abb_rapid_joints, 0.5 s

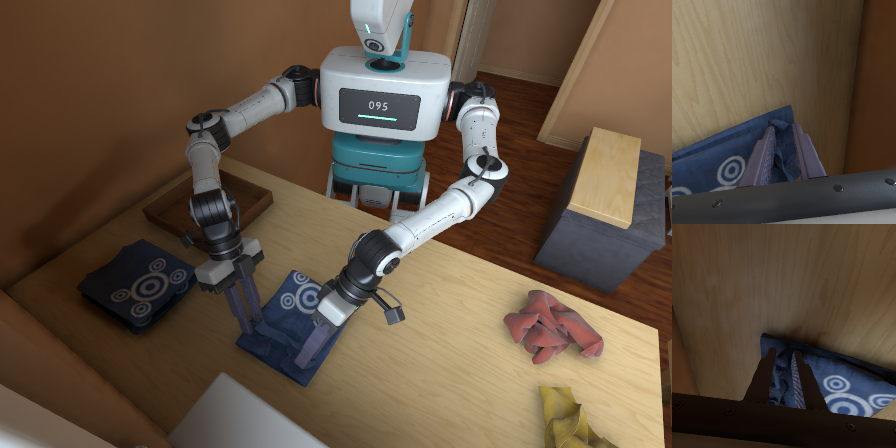R joints 86 31 -81 65 -93 71 -42, 664 -167 37, 31 26 -91, -93 28 -23, 24. L joints 87 5 -87 45 -91 55 -72, 709 -34 41, 41 -40 -82, 81 -24 53, 26. Torso joints 203. Base. Camera 976 87 690, -69 -16 -71, -23 97 0
T_ROB_R: MoveAbsJ [85.9,31.1,-81.2,65.1,-92.9,71.0,-42.4], vmax, fine, tool0;
T_ROB_R: g_MoveTo 24.1;
T_ROB_L: MoveAbsJ [87.2,4.8,-86.8,44.9,-91.1,55.2,-71.8], vmax, fine, tool0;
T_ROB_L: g_MoveTo 26.5;
Set_torso [203.1];
Set_base [0.0,0.0,0.0];

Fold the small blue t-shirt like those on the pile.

T_ROB_R: MoveAbsJ [86.4,26.5,-80.6,54.6,-92.1,70.9,-48.9], vmax, fine, tool0;
T_ROB_R: g_MoveTo 27.1;
T_ROB_L: MoveAbsJ [87.0,-4.3,-84.0,27.0,-88.0,55.5,-82.8], vmax, fine, tool0;
